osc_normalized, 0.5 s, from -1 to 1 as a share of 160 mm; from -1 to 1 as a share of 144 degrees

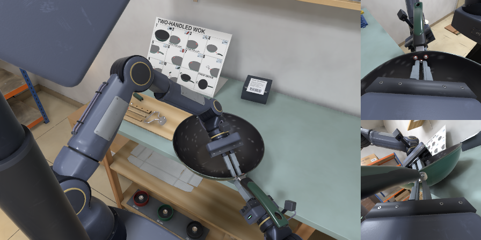R 425 -128 55, 52 85 8, 80 -45 -40, 7. L 447 -104 68, -46 -70 -55, -73 65 -22, 8. Base. Camera -70 -199 746, 64 38 -67, 51 -86 0

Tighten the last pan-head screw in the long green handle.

[0.000, 0.000, 0.003, -0.002, -0.004, 0.000, 0.92, 0.001, 0.001, 0.000, -0.023, -0.030, -0.012, 1.00, 0.000, 0.000, 0.000]
